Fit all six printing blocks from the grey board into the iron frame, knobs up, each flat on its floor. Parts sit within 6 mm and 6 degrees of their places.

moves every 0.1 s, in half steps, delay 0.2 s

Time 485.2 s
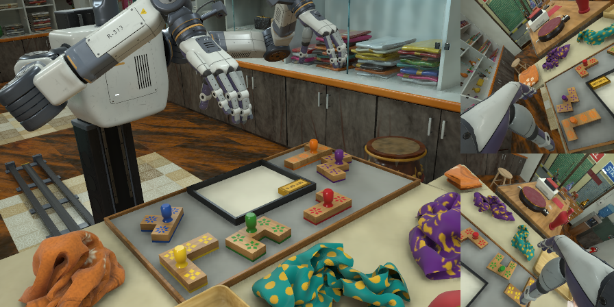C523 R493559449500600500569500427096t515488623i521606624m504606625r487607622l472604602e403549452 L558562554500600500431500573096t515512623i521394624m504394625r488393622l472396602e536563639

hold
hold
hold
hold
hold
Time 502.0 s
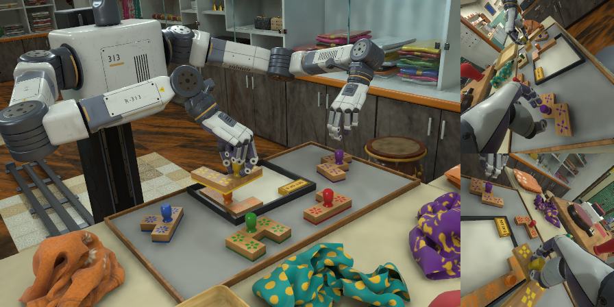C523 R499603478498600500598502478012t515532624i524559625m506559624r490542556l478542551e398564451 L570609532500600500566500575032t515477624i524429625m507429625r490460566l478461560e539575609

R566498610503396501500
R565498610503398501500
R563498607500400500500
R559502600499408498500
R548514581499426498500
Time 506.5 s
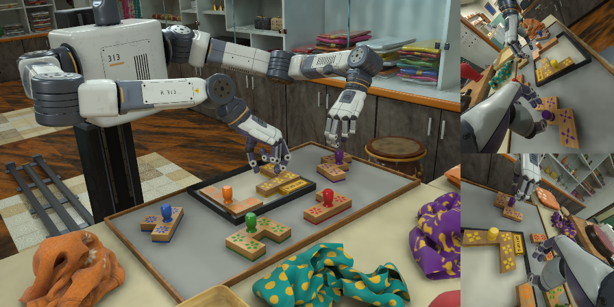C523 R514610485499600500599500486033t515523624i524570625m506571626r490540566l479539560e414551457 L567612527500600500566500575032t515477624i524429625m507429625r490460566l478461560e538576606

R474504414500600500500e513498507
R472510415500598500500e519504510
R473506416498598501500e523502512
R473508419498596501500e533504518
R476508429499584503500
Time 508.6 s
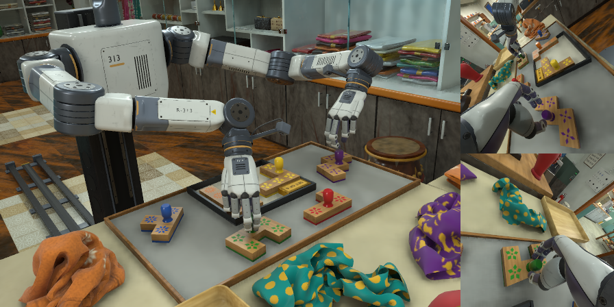C523 R503623450500600500503500400024t515527624i524566625m506565626r490540566l479539560e421558461 L567612527500600500566500575032t515477624i524429625m507429625r490460566l478461560e538577606

Rt499504500i500495500m500494500
Rt499499500i500495500m500498499
R500500500t500502499i500499500m500498499
Rt501508498i500498499m500497498r500500499l500500499
Rt501513497i499497498m500495498r500500497l500500497
Rt501513497i499495498m499494498l501500497
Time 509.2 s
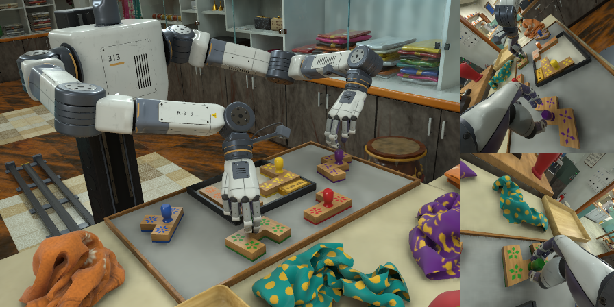C523 R503624450500600500503500400016t515528625i524560626m506559626r490540566l479539560e421558461 L567612527500600500566500575032t515477624i524429625m507429625r490460566l478461560e538576606

Rt501511497r500500497
R500498500i499494498r500500497l501501497
R500494500
R500488500r500500497l500500498
R500478500r500500497l500500498
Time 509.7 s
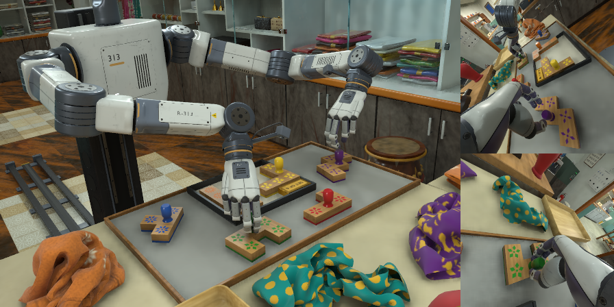C523 R503624450500600500503500400012t515532624i524560625m506558625r490540562l480539556e421558461 L567612527500600500566500575032t515477624i524429625m507429625r490460566l478461560e538576606

R500470500
R500466500
R500468500r499501498l500501498
R500478500
R500488500
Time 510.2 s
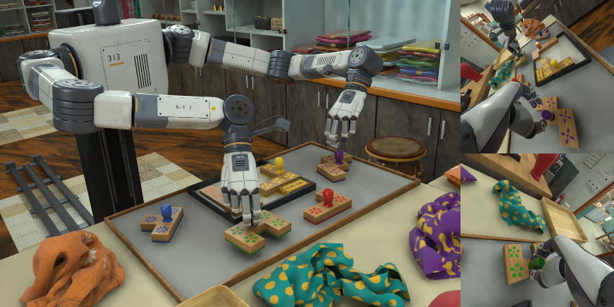C523 R503619450500600500503500400012t516532624i524560625m506558625r491540558l479540553e421556461 L567612527500600500566500575032t515477624i524429625m507429625r490460566l478461560e538576606

Rr500502499l500501499
hold
hold
R500488500
R501472502
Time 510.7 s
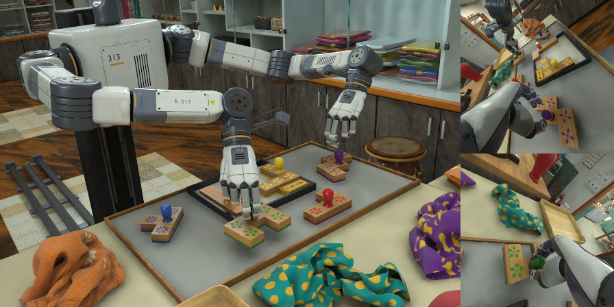C523 R503616450500600500503500400012t516532624i524560625m506558625r490542556l478541551e421555460 L567612527500600500566500575032t515477624i524429625m507429625r490460566l478461560e538576606

R502444503500496500500e496466497 Le502500499
R500428509500488500500e490456494
R500438521500468500500e476464486
R502464536500446500500e460478479
R502486549500424500500e454488475
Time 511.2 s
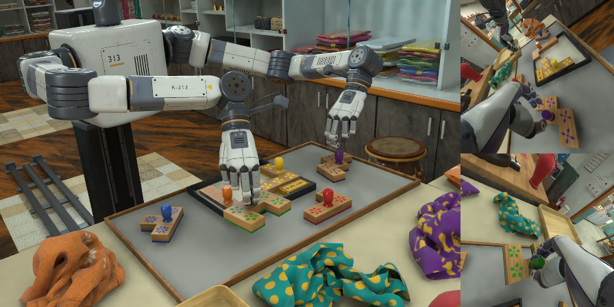C523 R503606451500600499508499400012t516532624i524560625m506558625r490542556l478541551e420550460 L567612527500600500566500575032t515477624i524429625m507429625r490460566l478461560e538576606

R503496558500410500500e446494473
R504500564502402499500e447500475
R504498564502400499500e448506477
R502498565502398499500e455506482
R504498564502398499500e464510486
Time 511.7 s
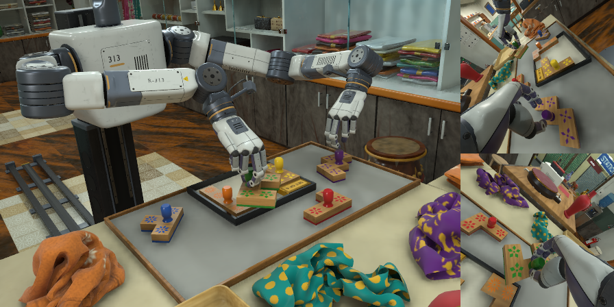C523 R504603464500600500568500426012t516532624i524560625m506558625r490542556l478541551e409546455 L567612527500600500566500575032t515477624i524429625m507429625r490460566l478461560e538577606

R504500564501400497500e476514490
R507500565501400497500e488516495 Le502494499
R504500564502400499500t500510497r500501500
R506498563503398498500
R507498565503400498500
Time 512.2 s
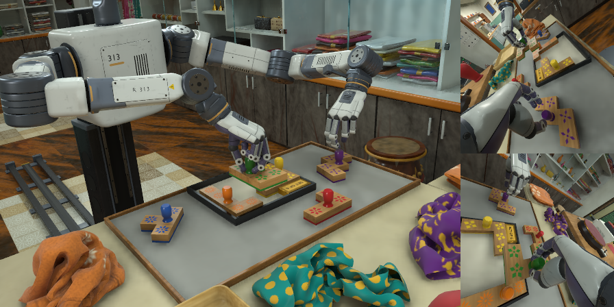C523 R505603479500600499600500500012t516532624i524560625m506558625r490542556l478541551e402549451 L567612527500600500567500575032t515477624i524429625m507429625r490460566l478461560e538576606

R507500565503398498500
R507500565503400501500
R507500565503398501500
R506500563500402500500e582522548
R504502560502408499500e582510552
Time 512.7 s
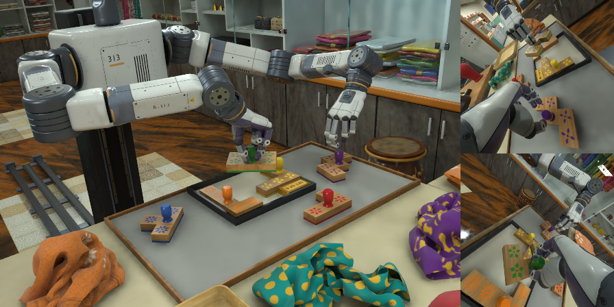C523 R506603494500600501568499574012t515532624i524560625m506558625r490543556l478541551e411558455 L567612527500600500566500575032t515477624i524429625m507429625r490460566l478461560e538576606

R502514549500424500500e569506548
R504532535500446500500
R502560520500468500500
R500574509
R499566503
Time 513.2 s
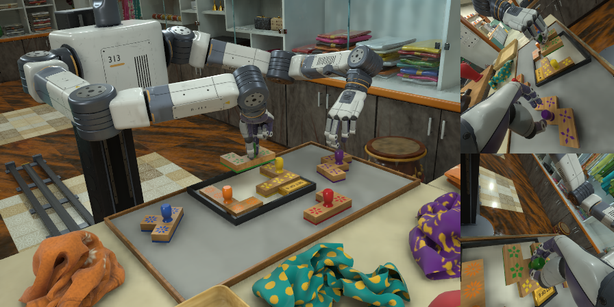C523 R507607506499600502512498599012t515532624i524560625m506558625r490543556l478541551e428562466 L567612527500600500566500575032t515477624i524429625m507429625r490460566l478461560e538576606

R500544500500500500500
R500524500
R500514500
hold
R500502500
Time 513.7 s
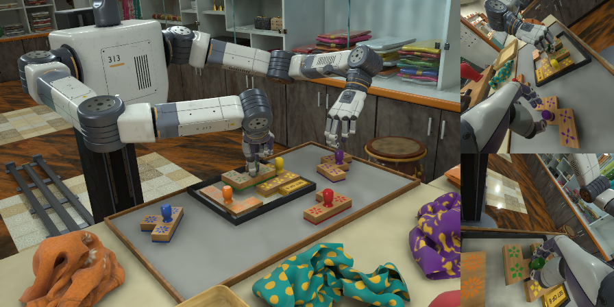C523 R507619507499600502508498600012t515532624i524560625m506558625r490543556l478541551e430569469 L567612527500600500566500575032t515477624i524429625m507429625r490460566l478461560e538576606

hold
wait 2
R503500498 L500514500
R506502499 L500530500
R509506500501500502500 L500550500
R510512501 L500556500t500496500i500503500m500505500
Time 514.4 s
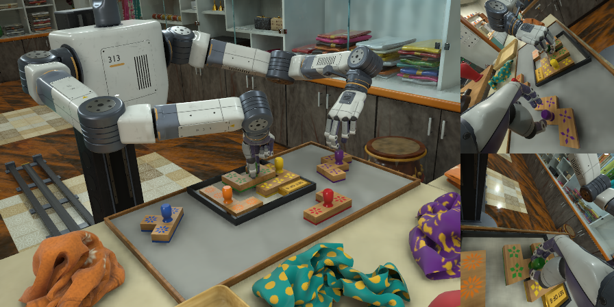C523 R507620506499600502508498600012t515532624i524560625m506558625r490543556l478541551e430570469 L567613527500600500566500575032t515477624i524429625m507429625r490460566l478461560e538576606

R507516501 L500550500
R503518501t499507498m500496498e502500503 L500534500t500496500m500505500
R500512500500502500500t500502499i500498499m500499499 L500516500t500496500i500503500m500505500
R500506500t500499500i500501500m500501500 Lm500505500
R500502500t501497500i500504500m500503500 Lt500496500i500503500m500505500
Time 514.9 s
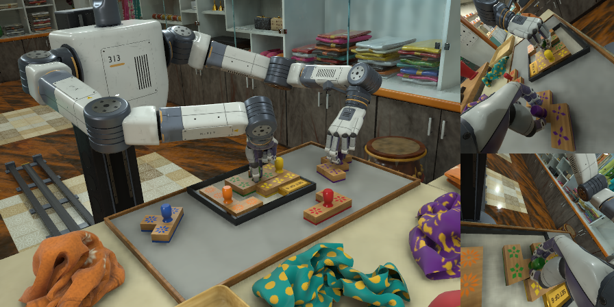C523 R509623507498600502508498600012t515532624i524560625m506558625r490543556l478541551e431571471 L567624527500600500566500575024t515473624i524432625m506435625r490460566l478461560e537581606

Rt500495500i500505500m500505500 L500500500t500501500i500503501m500505500
Rt500490500i500509500m500512500r500498503l500500503 Li500503501m499500500
R500500500t500490500m500510500r500499503l500499503 Li500504500m500499499
R500490500t500490501m500506500r500498507l501498506 Li500506500
R499474498r500500504l500499504 Li500506500
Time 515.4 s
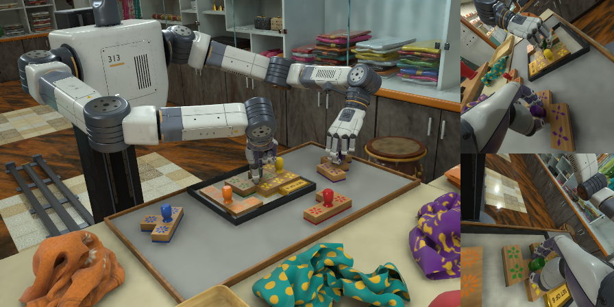C523 R509624507498600502509498600027t515525624i524568625m506568625r490542558l478541552e431570471 L567624527500600500566500575019t515472624i524437626m506439626r490460566l478461560e537581606

R496442497500504500500t500501500r500500504l500500503 Li500504500
R489416492500510500500t500504500r500500502l500500502 Lt501495499i500501499m500502500l501500499
R473414481500528500500t500505500 L500494500t501493499i499501499r500500497l501500497
R455434468500550500500r500500502e415462431 L500488500
R434462452500574500500r500499501l500500501e375472417 L499478498i499504499m500502499r500500497l500500497
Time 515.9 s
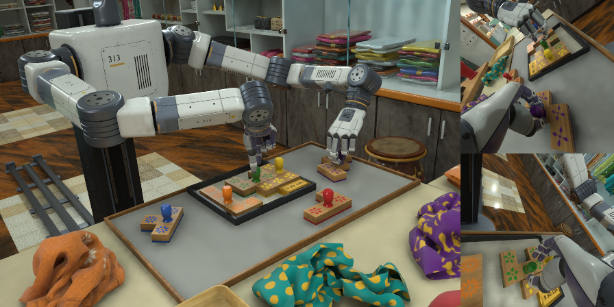C523 R508612506499600502513498599034t515521624i524571625m506571625r490541564l478540558e430566469 L567624527500600500566500575017t515472624i524441626m507439625r490460566l479461559e537581606

R419482442500588500500r500499501e351472419 L497470499500502500500t500495499i499505498m500503499r500500497l500500497
R410496438500596500500 L497466499t500494499i499506498
R409500437500600500500 L498468501t500493498m499503499r500500497l501499498
R409500441500600500500 L501478502t501491498m499503499r500499497l501499498
R410500438500602500500 L501488502t501490497m500504498l501499498
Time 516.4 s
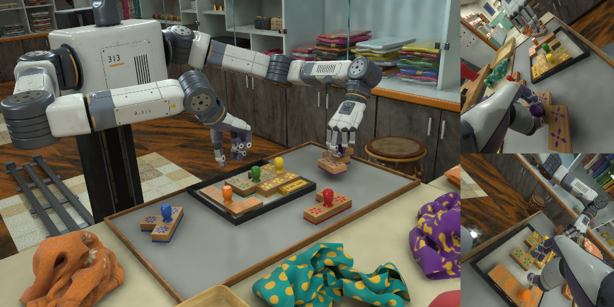C523 R491605493500600501571499571032t515523624i524571625m506571625r490540566l478540559e401559451 L567619527500600500567500574013t515470624i523442625m507440625r490460561l479461555e537579606

R410498438500602500500 Li499505498r500499498l500499498
R410500438501602502500 L500498500i499507498m500505498r500499498
R412500437501602502500
R411500436499602503500
R413500435499602503500e440496508 Li499506498r499499499l500499499
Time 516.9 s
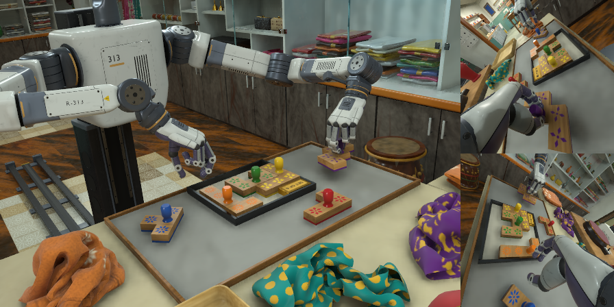C523 R469605479501600501600499496032t515523624i524571625m506571625r490540566l478540559e370553447 L567616527500600500567500574012t515469624i523442625m506441624r490459557l479459552e538578606

R414500436499598503500
R425500444499588503500
R438500455499572503500
R460502470499548503500
R479502482500526504500
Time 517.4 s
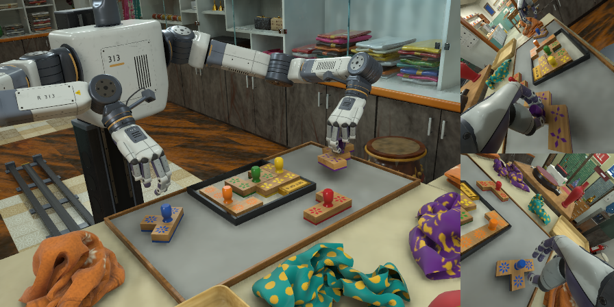C523 R450605465501600501568499427032t515523624i524571625m506571625r490540566l478540559e355553449 L567616527500600500567500574012t515469624i523442625m506441624r490458556l478458551e538578606

R493502492500512504500
R498500497
hold
hold
L500486500
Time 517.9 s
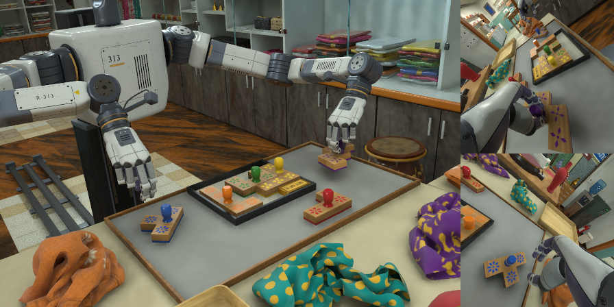C523 R445605461500600500555500416032t515523624i524571625m506571625r490540566l478540559e354553449 L567616527500600500567500574012t515469624i523442625m506441624r490458556l478458551e538578606

L499468498
L496442497500496500500t500490497i499505498r500499499
L487426493500490500500
L467436482500470500500
L443462468501450502500
L420488456502430503500
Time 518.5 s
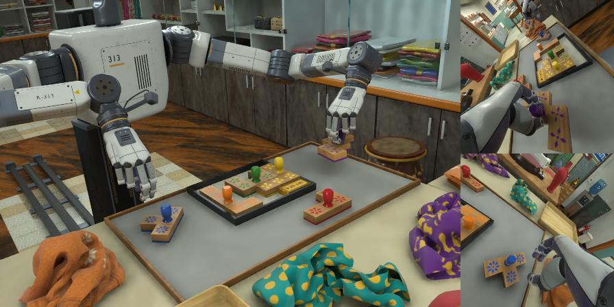C523 R445605461500600500555501416032t515523624i524571625m506571625r490540566l478540559e354553449 L566608527500600500565500576012t514469624i523442625m506441624r490457556l478458551e539575606

L405496446500418504500e495510544
L398500441498412505500e495510528
L396500442497412506500e494518501
L397500443497412506500e493526472
L398498441496410505500
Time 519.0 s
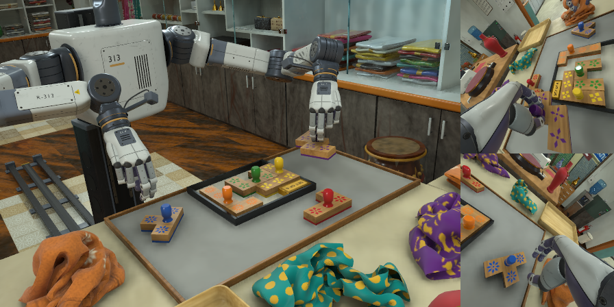C523 R445605461500600500555500416032t515523624i524571625m506571625r490540566l478540559e354553449 L548603516498600501515499599012t514469624i523442625m506441624r490457556l478458551e538577615

L397498439496410505500
L390498436495404503500
L390502436497404502500
L401508443497414502500
L422522455498430501500
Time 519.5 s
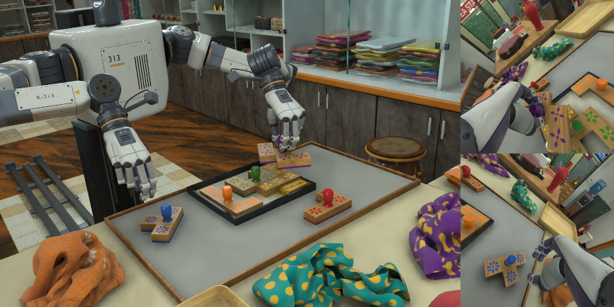C523 R445605461499600500555501416032t515523624i524571625m506571625r490540566l478540559e355553449 L523603502495600495445501584012t514469624i523442625m506441624r490457556l478458551e535584600

L450550473498454501500
L474568487500476500500
L492564498
L498542501
L500522500
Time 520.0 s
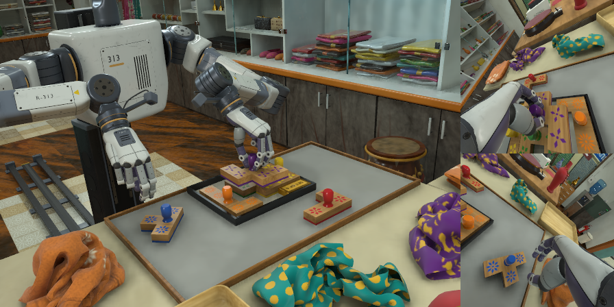C523 R445605461500600500555501416032t515523624i524571625m506571625r490540566l478540559e355553449 L507611492498600491412502547012t514469624i523442625m506441624r490457556l478458551e525592577

hold
L500502500
hold
hold
hold
L500502500498498501500
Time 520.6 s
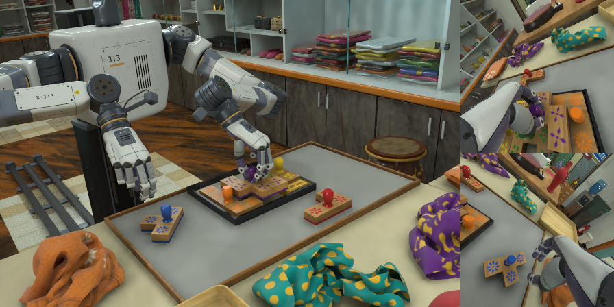C523 R445605461500600500555500416032t515523624i524571625m506571625r490540566l478540559e354553449 L506617492498600491411502546012t514469624i523442625m506441624r490457556l478458551e524595578

L500504500497496499500
L501504502
L500504500e504496503
L500508500
L500510500498500501500
L500510500
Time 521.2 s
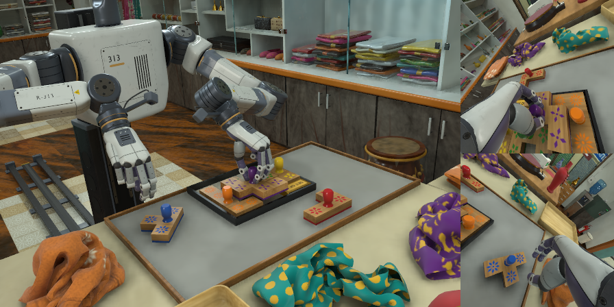C523 R445605461500600500555500416032t515523624i524571625m506571625r490540566l478540559e354553449 L506618493498600490411503545012t514469624i523442625m506441624r490457556l478458551e524595578

L500510500
hold
L500504500
hold
hold
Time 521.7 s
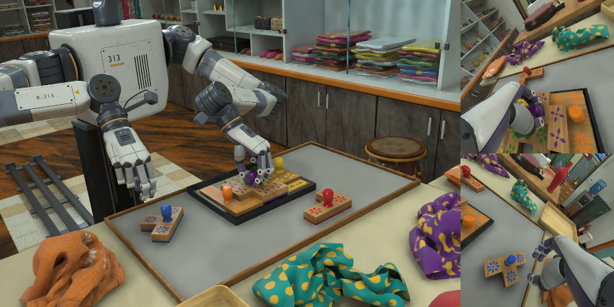C523 R445605461500600500555500416032t515523624i524571625m506571625r490540566l478540559e354553449 L506620492498599489411503545012t514469624i523443625m506441624r490457556l478458551e524596579

hold
R507504505 L500504500
R517508509 L500508500502500499500
R535518517 L501516502
R544526521 L500520500t501493498i500503499
R544534521499500498500e557510491 L500518500t500498500i500501500m500501500
R535538517e545514495 Lt500501500i500499500m500499500
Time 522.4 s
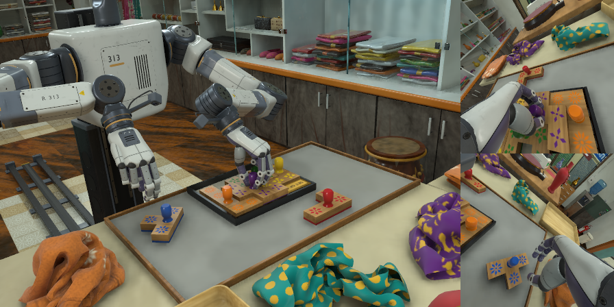C523 R448607463500600500555500416032t515523624i524571625m506571625r490540566l478540559e359554449 L506622492498600490411503545012t514469624i523443625m506441624r490457556l478458551e523596580

R520542512 Lt500503500i500497500m500496500
R510546506 Lt500505500i500495500m500495500
R501548502 Lt500509500i500488500m500490500r500502504l500502504
R500548500t500505500i500496500m501495500 Lt501510501i500490500m500492501l500501503
R500538500 L501492502t501510501i500494500r500502507l501502506
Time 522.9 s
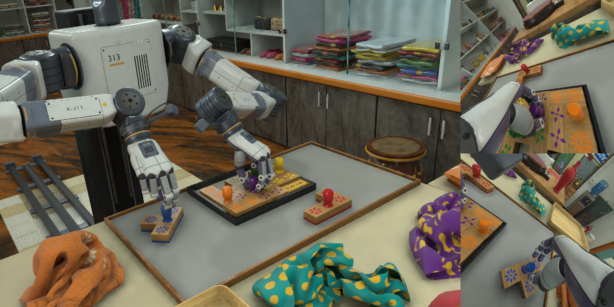C523 R456616466500600500555500416032t515523624i524571625m506571625r490540566l478540559e369558447 L506624492498600490411503545018t514471624i524439625m506437624r490457556l478458551e523597580

R500528500t500505500i500496500m500495500 L501476502l501501504
Rt500505500i500496500m500495500 L505444497t500502500r500500504l500500503
Rt500504500i500496500m500495500 L512420493500496500500t500496500r500500502l500500502
R500500500t500504500i500496500m500495500 L535422480502490499500t500495500r500500502
Rt500499500i500496501 L560446468504482500500t500496500r500500502e507456464
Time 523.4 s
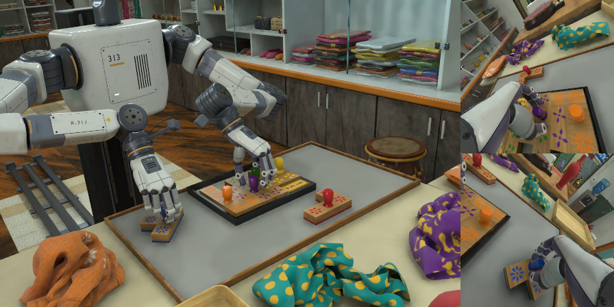C523 R456624466500600500555500416021t515529625i524566625m506565625r490540566l478540559e369563448 L507620493498600490411503545038t515482624i524430625m506429625r490460563l479461557e523595579

Ri500496500m500500499 L592476451506474499500l501500501e502458460
Ri500494500 L612496442507468501500e495462455
Ri500493500 L624510435509466500500e486464446
Rt500506499i499498499m500497500 L622514436509466500500e479460438
Rt501510498i499498498m500495499r500500498l501500498 L608516444506470499500e475462439
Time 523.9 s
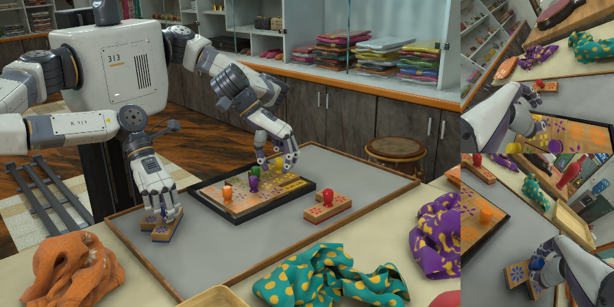C523 R456624466500600500555500416017t515529625i524560626m506562625r490540566l478540559e369563448 L523608484500600494405502530033t515477624i524430625m506429625r490460566l479461559e524586570

R500498500t501508498i499500498m500497499r500500497 L589514454504476500500e473464444
R500494500t501507498i499497499m500497499l501500497 L558510469502484499500
R500488500t500507498i499496499m499496499r500500497 L532506484
R500478500t500508498i499495499m499495498r500500497l500500498 L512504493501496497500
R500470500r500500497l500500498
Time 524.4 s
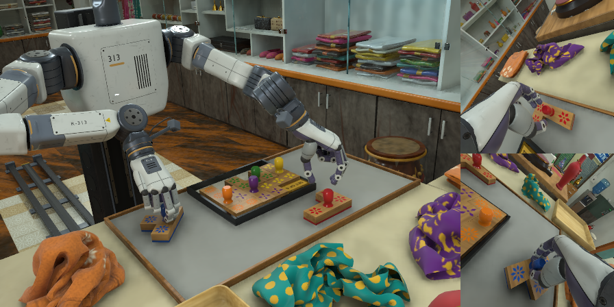C523 R456624466500600500555500416013t515532624i524559625m507561625r490540563l479540557e369563448 L546611472499600500400499508033t515477624i524430625m506429625r490459566l479461559e519577557

R500468500r500500497l500501498e498476497
R498470501t501509498l500501498e499480498
R500478500t501510497i499495498m500495498r500501498l500501498e496486497
R500488500t501511497i499494498m500494498l500501498
Rr499501498
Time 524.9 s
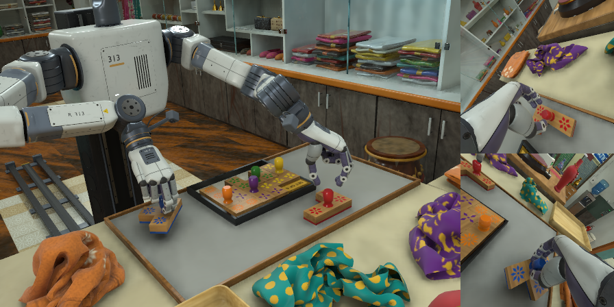C523 R456618466501600500555500416012t515532624i524559625m506560625r491540559l479541553e369559447 L548612471500600500400500506033t515477624i524430625m506429625r490459566l479461559e518577555

Rr499501499l500501499
hold
Rr500502499
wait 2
R500488500
R501472502500498500500
R502446503500494500500
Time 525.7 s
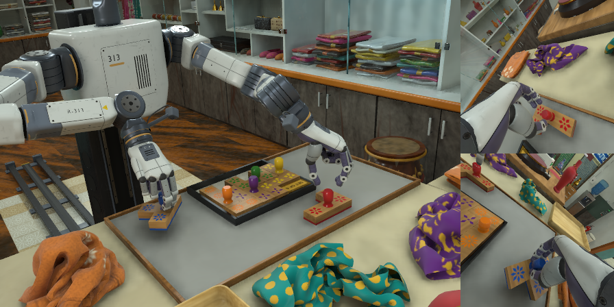C523 R456616466500600500555500416012t515532624i524558625m506560625r490543556l478542551e368558447 L548612471500600500400500506033t515477624i524430625m506429625r490459566l479461559e518577555

R503432510500488500500
R511440519500470500500
R517464534501450502500
R527486547501428502500e487486501
R532494557500412500500e488490500
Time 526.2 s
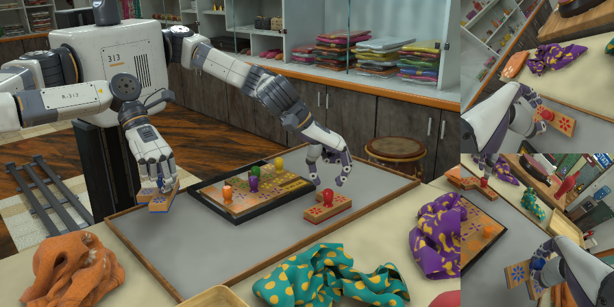C523 R457605468501600500562500421012t515532624i524558625m506560625r490543556l478542551e367554447 L548612471500600500400500506033t515477624i524430625m506429625r490459566l479461559e518576555

R534498564500404500500e497492499
R535500565500402500500e508498498
R535500565500402500500e522496499 Le502498499
R536500564500402500500e537496497 Le502500499
R536500564500402500500
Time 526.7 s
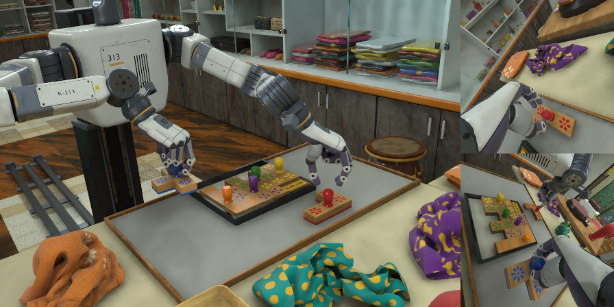C523 R464603481499600499598501479012t515532624i524558625m506560625r490543556l478542551e366552447 L548612471500600500400500506033t515477624i524430625m506429625r490459566l479461559e518576555

R537498566499400498500
R536500567501400497500
R536500567502400499500
R536500564500404500500
R534502561500408500500t500511497i499495499m500494497
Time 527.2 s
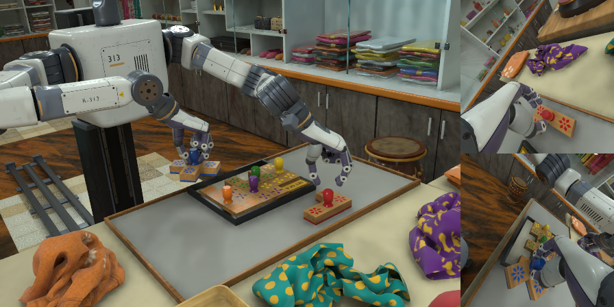C523 R472603497500600498583501556012t515532624i524558625m506560625r490543556l478542551e380552447 L548612471500600500400500506033t515477624i524430625m506429625r490459566l479461559e518576555

R528510553499420498500e597522526
R521522541500438500500e576520524
R511546524499464498500e544524517
R506564510500482500500e519534510
R502560503
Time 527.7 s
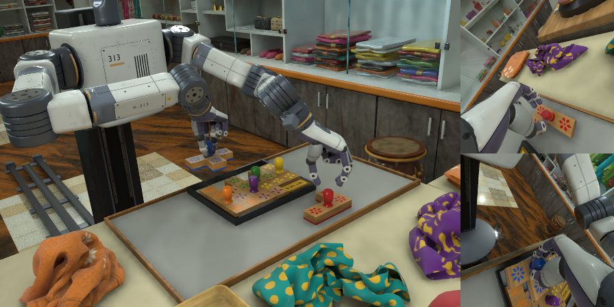C523 R479605510501600498527501596011t515532624i524558626m506560625r490543556l478542551e402558452 L548612471500600500400500506033t515477624i524430625m506429625r490459566l479461559e518576555

R500540500
R500520500
R500510500
hold
hold
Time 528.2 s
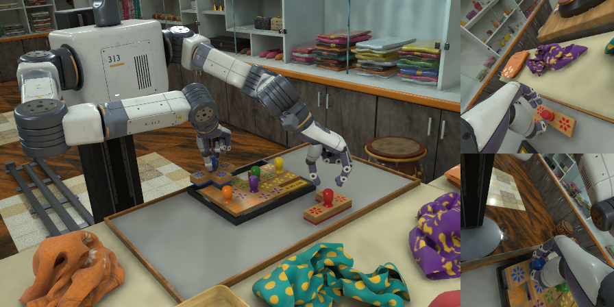C523 R480616512501600499520501598011t515532624i524558626m506560625r490543556l478542551e405564453 L548612471500600500400500506033t515477624i524430625m506429625r490459566l479461559e518576555

hold
R500500500
R500504500502502499500
R500506500
R499506498
R500506500
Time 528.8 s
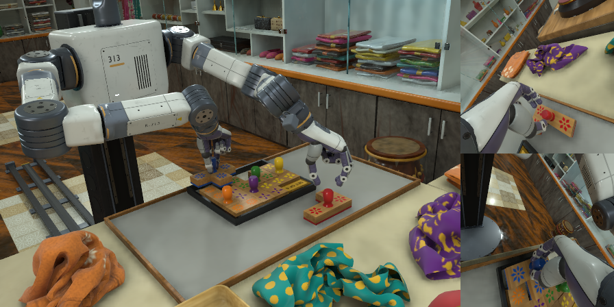C523 R480617512502600499520501598011t515532624i524558626m506560625r490543556l478542551e405565453 L548612471500600500400500506033t515477624i524430625m506429625r490459566l479461559e518576555

R500510500
R500512500
R500512500
hold
R502508499
